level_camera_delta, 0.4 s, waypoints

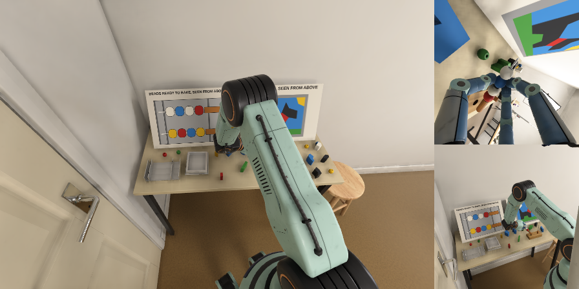R 224 679 579, 80 49 34, 53 -85 -3, 11, tips 0 -28 146, 6 2 147, -5 2 147. Base. Camera 1519, 0 75 66, 100 0 0

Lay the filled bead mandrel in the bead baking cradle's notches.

R431468494478481502507t500515495i479489485m520489485 B499500500
